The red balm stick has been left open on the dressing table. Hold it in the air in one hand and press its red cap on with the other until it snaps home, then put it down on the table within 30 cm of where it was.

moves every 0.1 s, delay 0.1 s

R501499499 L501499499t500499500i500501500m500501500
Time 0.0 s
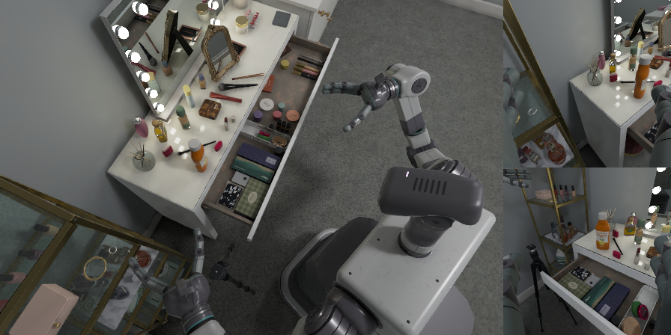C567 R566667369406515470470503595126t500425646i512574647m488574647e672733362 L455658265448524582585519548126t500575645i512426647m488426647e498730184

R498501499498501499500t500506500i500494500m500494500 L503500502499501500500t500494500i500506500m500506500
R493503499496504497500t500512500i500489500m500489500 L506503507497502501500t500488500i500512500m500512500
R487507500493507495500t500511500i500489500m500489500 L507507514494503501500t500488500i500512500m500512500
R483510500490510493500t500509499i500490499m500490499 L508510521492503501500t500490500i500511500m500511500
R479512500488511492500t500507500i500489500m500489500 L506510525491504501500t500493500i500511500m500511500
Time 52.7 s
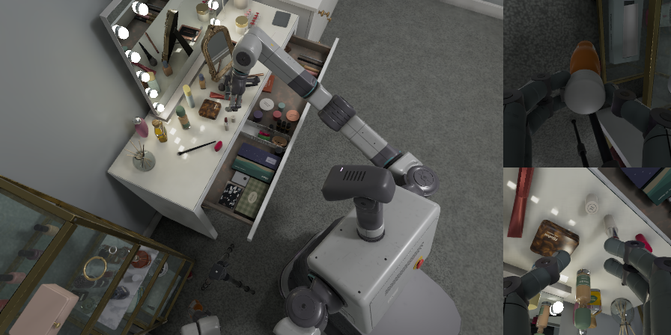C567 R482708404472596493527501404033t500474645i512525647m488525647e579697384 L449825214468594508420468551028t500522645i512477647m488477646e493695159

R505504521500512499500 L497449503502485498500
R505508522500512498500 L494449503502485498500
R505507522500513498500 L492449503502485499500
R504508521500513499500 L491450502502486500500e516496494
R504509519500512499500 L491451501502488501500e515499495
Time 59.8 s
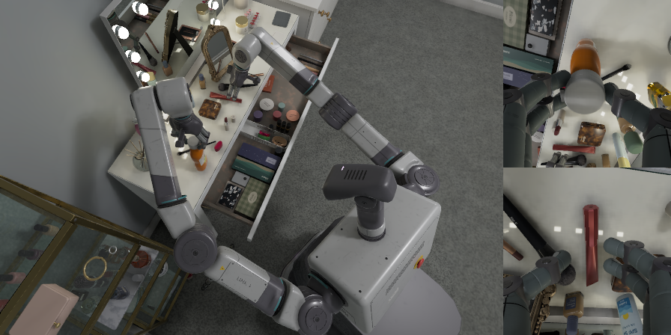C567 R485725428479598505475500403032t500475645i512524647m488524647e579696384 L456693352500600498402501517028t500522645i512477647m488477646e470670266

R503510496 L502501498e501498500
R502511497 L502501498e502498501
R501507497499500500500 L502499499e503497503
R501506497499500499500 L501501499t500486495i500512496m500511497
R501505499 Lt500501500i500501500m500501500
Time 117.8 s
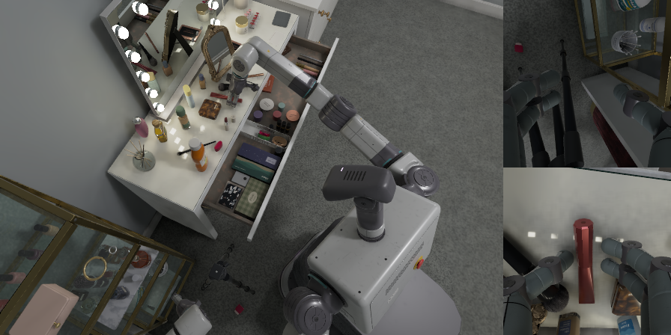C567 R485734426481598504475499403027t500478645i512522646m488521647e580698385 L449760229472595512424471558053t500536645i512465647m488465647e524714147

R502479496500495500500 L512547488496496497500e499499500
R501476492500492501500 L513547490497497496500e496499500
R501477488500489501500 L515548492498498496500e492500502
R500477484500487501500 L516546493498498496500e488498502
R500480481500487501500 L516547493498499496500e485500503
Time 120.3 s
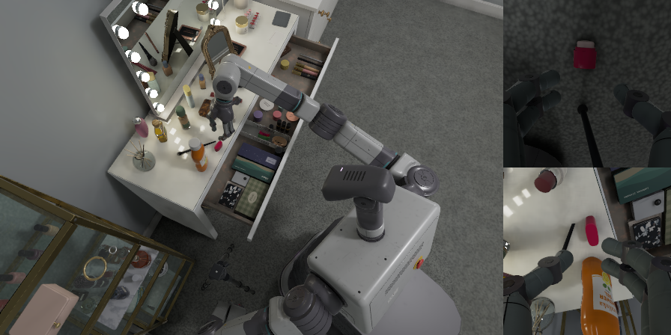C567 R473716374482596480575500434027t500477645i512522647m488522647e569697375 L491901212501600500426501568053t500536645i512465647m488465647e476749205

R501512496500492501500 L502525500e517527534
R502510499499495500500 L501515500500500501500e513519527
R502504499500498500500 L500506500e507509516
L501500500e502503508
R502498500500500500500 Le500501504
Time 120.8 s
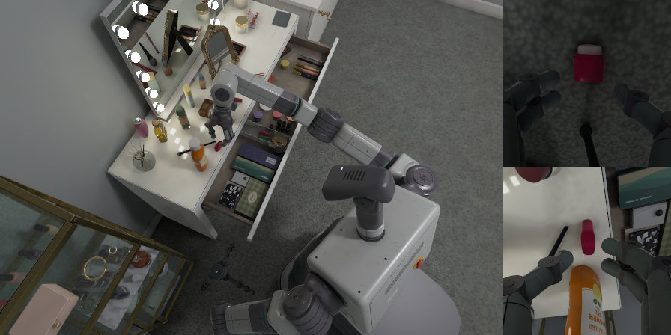C567 R472724372484596477582500443027t500477645i512522647m488522647e569701374 L492914212501600500427501568053t500536645i512465647m488465647e484762218

hold
hold
hold
hold
R502499500 L502496500
R503499501
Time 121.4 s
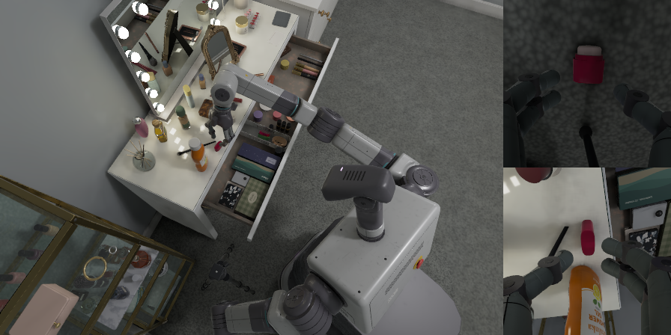C567 R472724372485596477583500443027t500477645i512522647m488522647e569701374 L492914212501600500427501568053t500536645i512465647m488465647e484762218

L502496499
hold
hold
hold
L503504500
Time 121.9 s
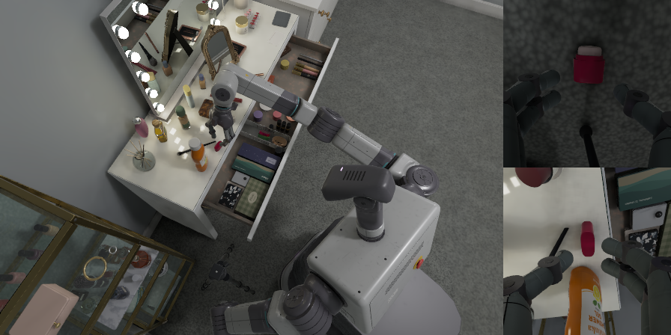C567 R473724373485596477583500444027t500477645i512522647m488522647e569701375 L492914212501600500427501568053t500536645i512465647m488465647e484761217

L502511499
L501515501
L500517502500499501500
L500515501
L500511500t500498500i500503500m500503500
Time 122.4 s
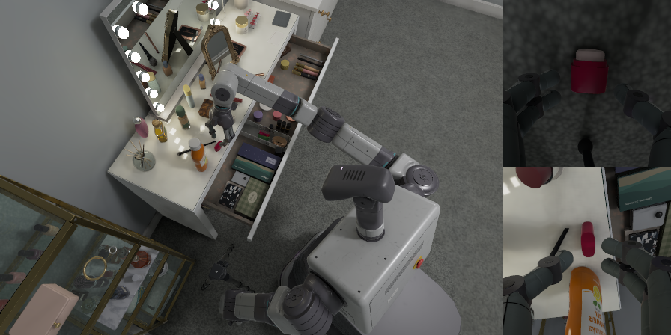C567 R473724373485596477582500443027t500477645i512522647m488522647e569701375 L492922212501600500427500568053t500536645i512465647m488465647e493769228

L501506501t500496500
L502503500t500498500i500502500m500502500
Lt500496499i500504499m500504499
L501498499t500500501i500501500m500501500
Lt500501500
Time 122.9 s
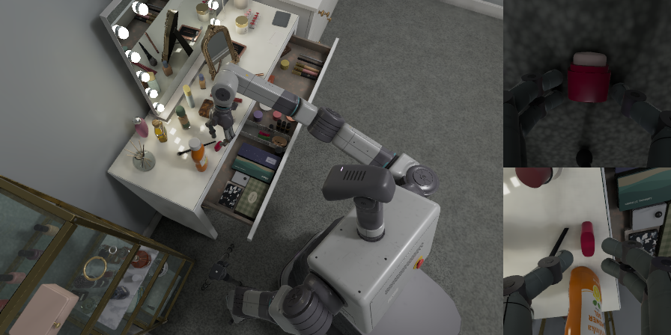C567 R473724373485596477582500443027t500477645i512522647m488522647e569701375 L492926212500600500426500568046t500532645i512469646m488469646e501774230

Lm500499500
Lt500501500i500499500m500498500
L500499499
L499499498t500498500i500502500m500502500
Lt500496500i500504500m500504500
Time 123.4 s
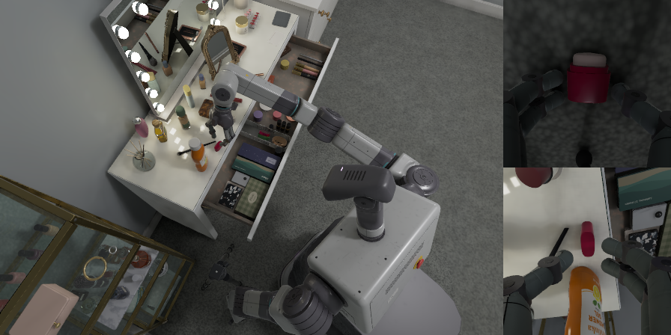C567 R473724373485596477583500443027t500477645i512522647m488522647e569701375 L492926212500600500426500568047t500533645i512469646m488469646e502775230

hold
Lt500495500
Li500504500m500504500
hold
Lt500499500i500500501m500505500
hold
Lm500505500
Lt500499500
Li500499500m500505500
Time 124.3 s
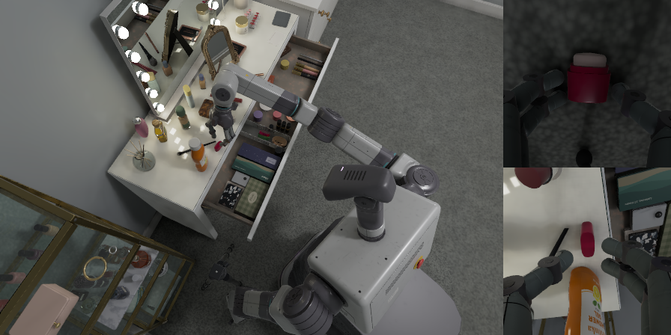C567 R473724373485596477583500443027t500477645i512522647m488522647e569701375 L492926212501600500426501568045t500533646i512469647m488472647e502775230

Lt500499500
Li500499500m500505500
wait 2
Lt500494499i500504499m500505499
Lt500482495i500513497m500514496
Lt500471490i500521494m500522493
Lt500472489i500521494m500523492
Li500521493m500524492
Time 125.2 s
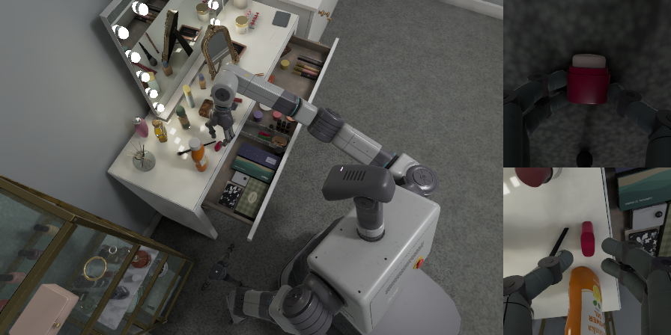C567 R473724373485596477583500444027t500477645i512522647m488522647e569701375 L492926212501600500426501568034t500527644i512475645m488475646e502775230

hold
hold
L500496500t500473490i500521494
L499494499
L499490497
L499487497
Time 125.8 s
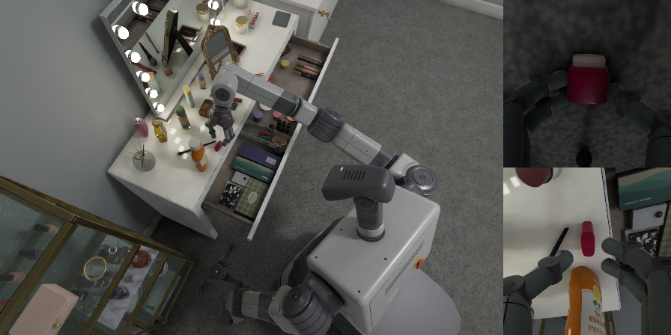C567 R473724373485596477583500443027t500477645i512522647m488522647e569701375 L492925211500600500426500568034t500527644i512475646m488475646e500774229

L498488499
L500491499
L500493499
hold
hold
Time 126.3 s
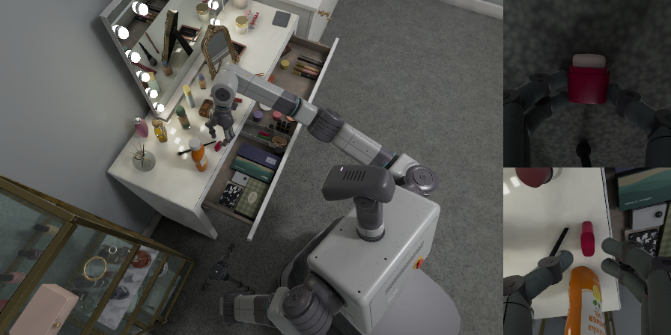C567 R473724373485596477583500443027t500477645i512522647m488522647e569701375 L491921211500600500426500568034t500527644i512475646m488475646e492769226

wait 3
L501498499
hold
hold
R501507497
R500516496
R499518496
R500514497t500502500i500498500m500498500
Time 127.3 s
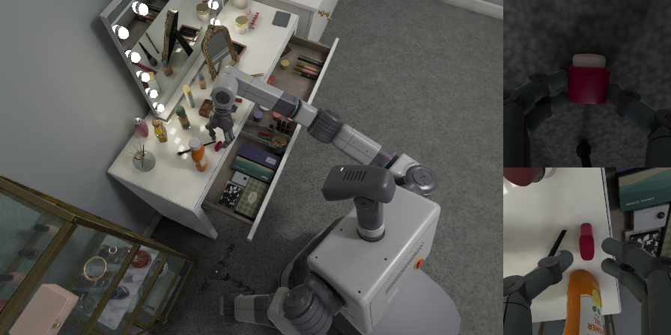C567 R472727372485596477583500444027t500477645i512522647m488522647e570703375 L491921211500600500426500568034t500527644i512475646m488475646e493769226

R501510497t500503499m500497499
R501507499t500501500m500498500
R501502499t500503499i500497499m500497499
Rt500499500i500500501m500501500
Rt500501500i500498500m500498500
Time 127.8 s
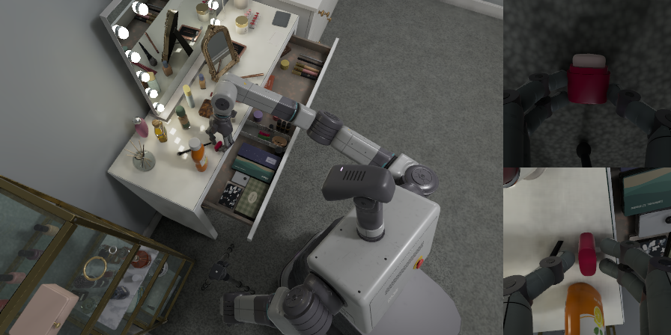C567 R472733371485596477582500443023t500479645i512520646m488519646e570707375 L491921211500600500426500568034t500527644i512475646m488475646e492769226

Rt500503501i500496500m500496500
Ri500494500
Rt500504500i500495500m500496500
Rt500505500i500495500m500496500
Rt500502500i500495500m500496500
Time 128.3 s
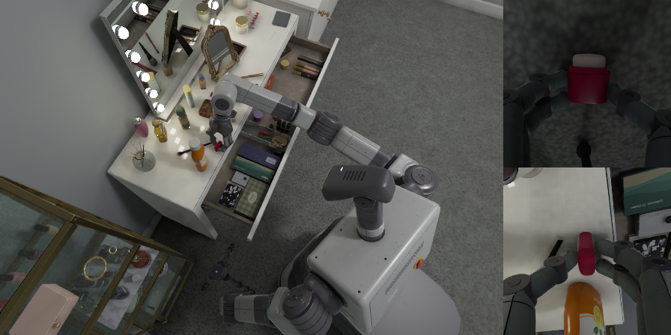C567 R472733371485596477583500443015t500483645i512515647m488515646e570707375 L491921211500600500426500568034t500527644i512475646m488475646e492769226

Rt500504498i500496498m500497499
Rt500515493i500488495m500489496
Rt500526487i500481491m500482492
Rt500528485i500479490m500479490
Ri500478489
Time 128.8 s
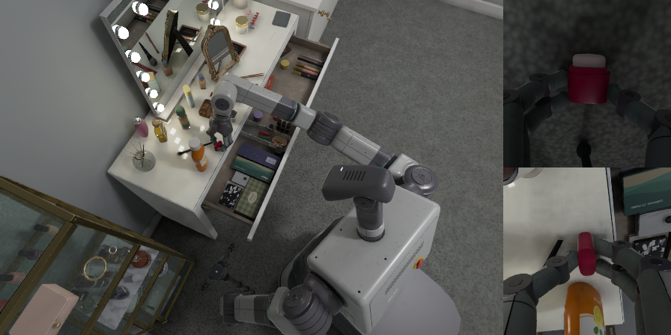C567 R472733371485596477582500443010t500486645i512513646m488514646e570707375 L491921211500600500426500568034t500527644i512475646m488475646e492769226

Ri500477489m500478489
hold
hold
L499489498
L497478496
L494467495
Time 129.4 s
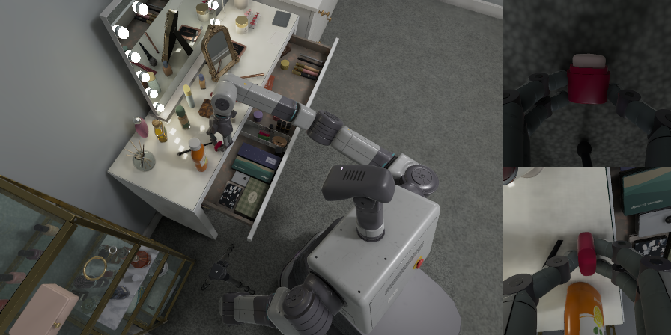C567 R472733371485596477583500443010t500486645i512513646m488513646e570707375 L491920211500600500426500568034t500527644i512475646m488475646e490768225

L493460497500501500500e467464474
L490455500i500521492e469459471
L489452502501501500500e474457469
L489450504501502500500e480456469
L488450505e486457471
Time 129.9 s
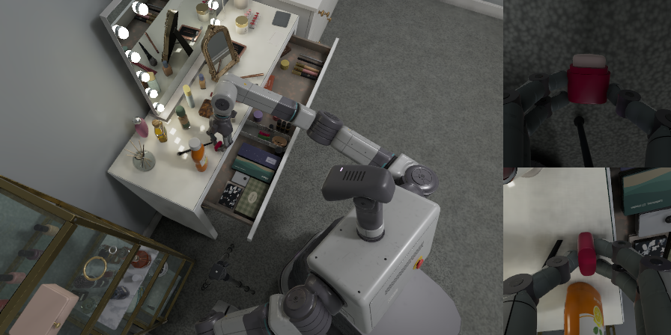C567 R472733371485596477582500443010t500486645i512513646m488513646e570707375 L485898210499600500427500569034t500527644i512475646m488476646e473746207

L487451506e491460471
L487452507501501500500e498462468
L486452509501500500500e503464469
L484451509
L483452508500498500500
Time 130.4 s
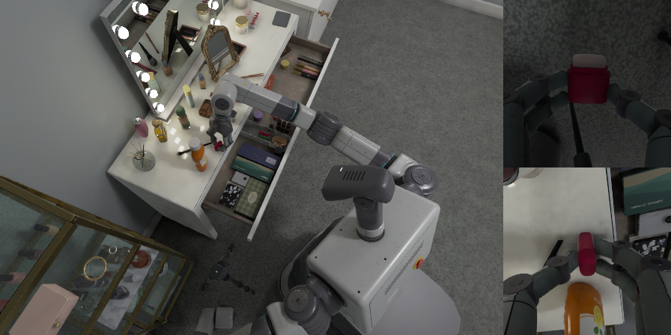C567 R471733371485596477583500443010t500486645i512513646m488513646e570706375 L476872214499600500428499570034t500527644i512475646m488476646e470722188

L483453508500497500500
L482452509501495500500
L481452509501493500500
L481453509500492499500
L481453509500491499500
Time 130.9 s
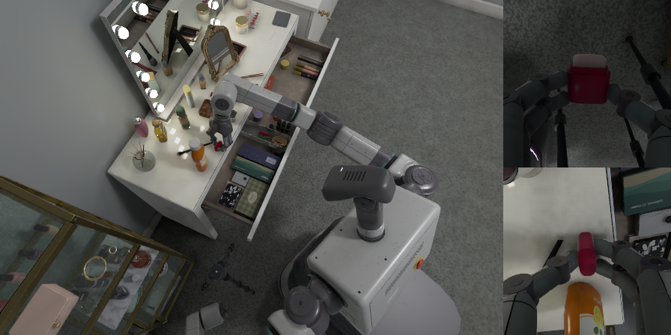C567 R472733371485596477583500444010t500486645i512513646m488513646e570706375 L466846219499600501423499564034t500527644i512475646m488476646e478705172

L481453509500490499500
L480453509500490499500e515490486
L480452510499491499500e514494488
L482453512499492500500
L483454512499493500500
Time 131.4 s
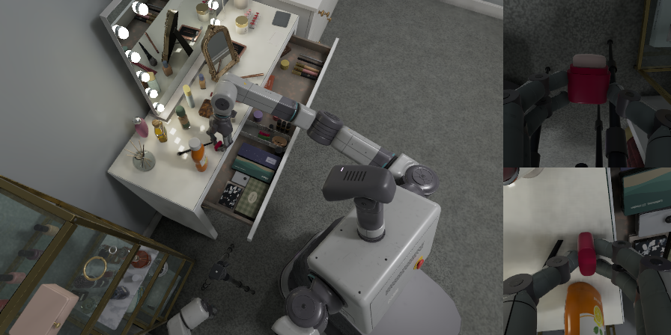C567 R472733371485596477583500444010t500486645i512513646m488513646e570706375 L455820224501600501413500549034t500527644i512475646m488476646e488697163

L484453514500495501500
L486451515500499502500
L488453516499502502500e500502500
L489452518499505503500e499504500
L491453518499507504500
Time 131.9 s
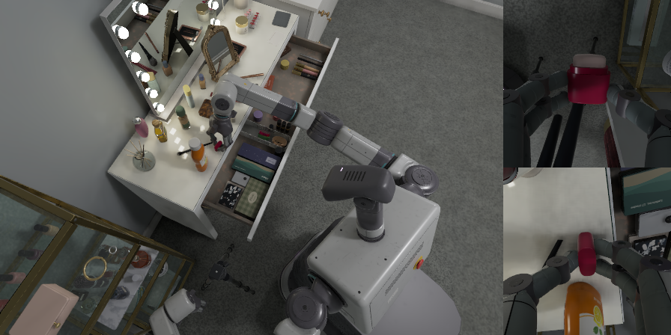C567 R472733371485596477583500444010t500486645i512513646m488513646e570707375 L447795232499600500410499544034t500527644i512475646m488476646e492695160

L492451519500509505500
L494451518500510505500
L496452517501510505500
L497451517502510506500e497504502
L499450515503509506500
